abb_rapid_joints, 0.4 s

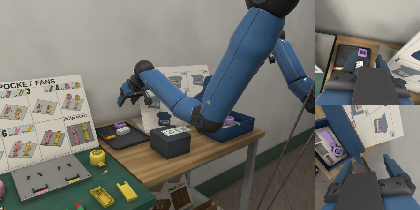R joints -6 19 121 17 -103 -79, 586 -100 253, 54 34 -77, 83 -4 56, 94. L joints 23 17 98 6 -73 -6, 637 428 137, 65 17 -74, 28 -96 2, 56. Torso joints 671. Base. Camera -407 651 468, 90 -32 -31, -33 -94 2
T_ROB_R: MoveAbsJ [-5.7,19.3,120.7,17.2,-102.9,-78.6], vmax, fine, tool0;
T_ROB_R: g_MoveTo 94.0;
T_ROB_L: MoveAbsJ [22.8,17.3,97.8,5.6,-73.0,-5.8], vmax, fine, tool0;
T_ROB_L: g_MoveTo 56.0;
Set_torso [671.5];
Set_base [0.0,0.0,0.0];

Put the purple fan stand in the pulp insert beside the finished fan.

T_ROB_R: MoveAbsJ [-5.7,19.2,120.9,17.2,-103.0,-78.6], vmax, fine, tool0;
T_ROB_L: MoveAbsJ [19.7,23.6,80.0,-6.5,-63.7,9.1], vmax, fine, tool0;
